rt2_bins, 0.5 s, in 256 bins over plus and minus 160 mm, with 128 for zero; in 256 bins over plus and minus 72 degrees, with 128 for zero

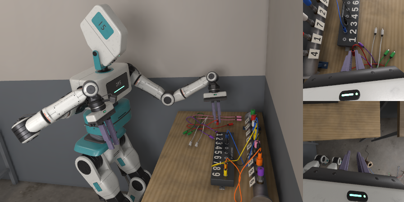R 336 -361 1048, 24 0 -97, 0 -100 0, 27. L 614 258 883, 20 -42 -89, -91 -41 -1, 13. Base. Camera 1005 -1170 1659, -46 80 -39, 89 45 -11

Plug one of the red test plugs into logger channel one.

0 128 128 128 128 128 128 202 152 93 127 96 112 180 255 128 128 128
